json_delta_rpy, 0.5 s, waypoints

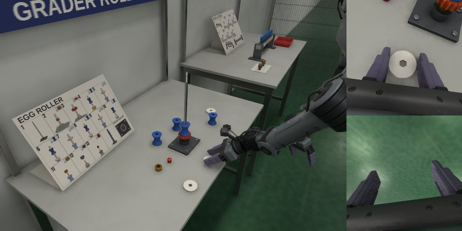R 84 63 640, -40 -8 -91, 69 -69 -24, 94. L 475 363 763, 76 3 -65, 4 -100 0, 50. Base. Camera 337 1112 1450, 31 -78 -55, -93 -37 0

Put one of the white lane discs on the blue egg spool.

{"right": {"position": {"x": -0.3, "y": -0.2, "z": -0.1}, "rotation": {"roll": -0.3, "pitch": -0.3, "yaw": 0.0}}, "left": {"position": {"x": 2.6, "y": -1.5, "z": 41.7}, "rotation": {"roll": 0.1, "pitch": -0.2, "yaw": 0.0}, "grip": 0.43}, "base": {"forward": 0.3, "left": -0.1, "turn_left": 0.0}}
